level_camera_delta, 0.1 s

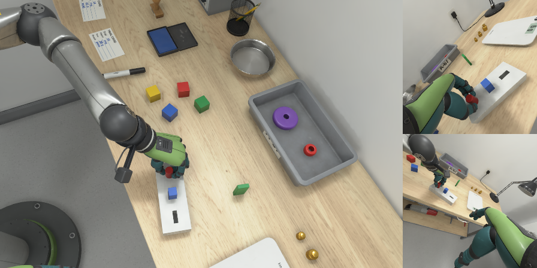R -212 578 9, 0 100 0, 98 0 18, 96, tips 15 -12 123, 24 105 124, 6 106 125, -10 40 66, -21 39 60. L -8 757 272, 0 100 -6, -100 0 1, 13, tips 15 -31 125, 24 -60 126, 6 -58 125, -10 -43 56, -22 -41 51. Camera 814, 9 89 45, 100 -10 0

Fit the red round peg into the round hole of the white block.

R500500500t500500500i500500500m499500500r500500501l501500500 L500501500500500500502t500500500i500498500m500497500r500500500l500500500
